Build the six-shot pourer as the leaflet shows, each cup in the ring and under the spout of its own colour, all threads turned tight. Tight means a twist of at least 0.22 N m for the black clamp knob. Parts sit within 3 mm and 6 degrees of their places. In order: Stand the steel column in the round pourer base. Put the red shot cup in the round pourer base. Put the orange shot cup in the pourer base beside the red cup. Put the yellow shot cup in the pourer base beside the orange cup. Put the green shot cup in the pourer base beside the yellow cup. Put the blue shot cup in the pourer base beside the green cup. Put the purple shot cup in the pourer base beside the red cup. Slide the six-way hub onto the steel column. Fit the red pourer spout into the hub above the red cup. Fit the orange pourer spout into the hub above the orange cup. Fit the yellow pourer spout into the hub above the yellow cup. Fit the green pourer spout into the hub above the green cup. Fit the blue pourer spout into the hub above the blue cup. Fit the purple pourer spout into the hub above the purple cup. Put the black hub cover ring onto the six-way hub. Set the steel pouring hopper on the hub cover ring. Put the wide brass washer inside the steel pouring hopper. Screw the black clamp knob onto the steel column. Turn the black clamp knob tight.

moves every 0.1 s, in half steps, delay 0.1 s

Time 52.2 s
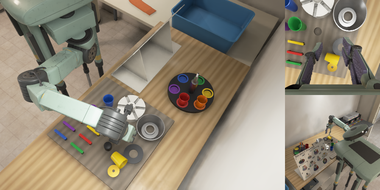C558 R491695326512596526590500457055e412663357

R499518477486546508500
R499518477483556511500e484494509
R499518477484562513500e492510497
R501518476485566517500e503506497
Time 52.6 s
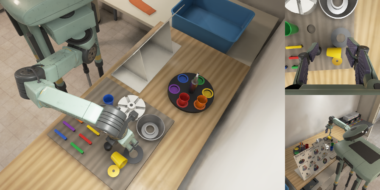C558 R491700320511599510563501422067e409662359

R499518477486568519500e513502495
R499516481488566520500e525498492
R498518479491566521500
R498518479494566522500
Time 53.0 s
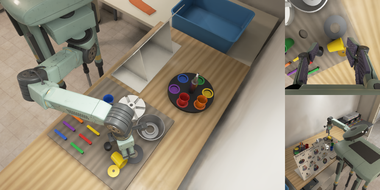C558 R491703317500600501526501403067e413661358

R499516481496566523500
R499516481499566524500
R498516479501566523500
R499516481504566522500
